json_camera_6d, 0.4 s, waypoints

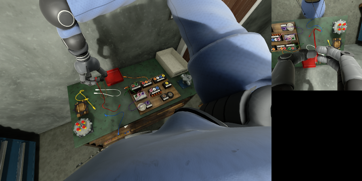R -232 -52 611, -1 52 85, -96 24 -16, 0, tips 0 -12 159, 15 7 158, -15 12 160. Base. Head -24 58. Camera 1743, 0 -53 -85
{"arm": {"position": [-0.232, -0.052, 0.611], "rotation": [0.282, 0.818, -0.501, -0.959, 0.236, -0.155], "gripper": 0.000, "thumb": [0.000, -0.012, 0.159], "index": [0.015, 0.007, 0.158], "middle": [-0.015, 0.012, 0.160]}, "base": [0.000, 0.000, 0.000], "head": [-0.411, 1.012]}

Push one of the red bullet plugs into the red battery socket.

{"arm": {"position": [-0.233, -0.113, 0.512], "rotation": [0.282, 0.814, -0.507, -0.959, 0.239, -0.151], "gripper": 0.000, "thumb": [0.000, 0.000, 0.150], "index": [0.015, 0.001, 0.155], "middle": [-0.015, 0.001, 0.155]}, "base": [0.000, 0.000, 0.000], "head": [-0.412, 1.012]}
